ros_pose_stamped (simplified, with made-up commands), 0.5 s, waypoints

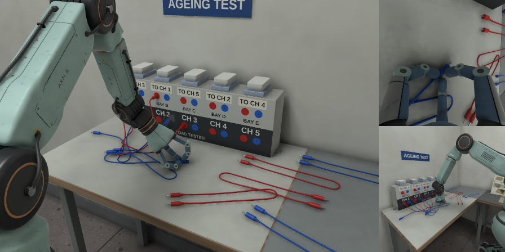R 505 89 7, 36 -49 -79, -48 -83 30, 13, tips 0 -14 130, 14 8 132, -12 8 130. Base. Camera -153 -468 546, 71 56 -43, 61 -79 -3
pose: {position: {x: 0.5046, y: 0.0885, z: 0.0067}, orientation: {x: 0.925, y: -0.203, z: 0.242, w: 0.213}}
gripper: {position: 0.0132}
thumb: {thumb_x: 0.0000, thumb_y: -0.0141, thumb_z: 0.1302}
index: {index_x: 0.0135, index_y: 0.0077, index_z: 0.1318}
middle: {middle_x: -0.0116, middle_y: 0.0079, middle_z: 0.1300}
base: {forward: 0.0000, left: 0.0000, turn_left: 0.000}

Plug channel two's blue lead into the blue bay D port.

pose: {position: {x: 0.5045, y: 0.0882, z: 0.0013}, orientation: {x: 0.925, y: -0.200, z: 0.241, w: 0.216}}
gripper: {position: 0.0040}
thumb: {thumb_x: 0.0000, thumb_y: -0.0088, thumb_z: 0.1331}
index: {index_x: 0.0076, index_y: 0.0041, index_z: 0.1330}
middle: {middle_x: -0.0092, middle_y: 0.0047, middle_z: 0.1329}
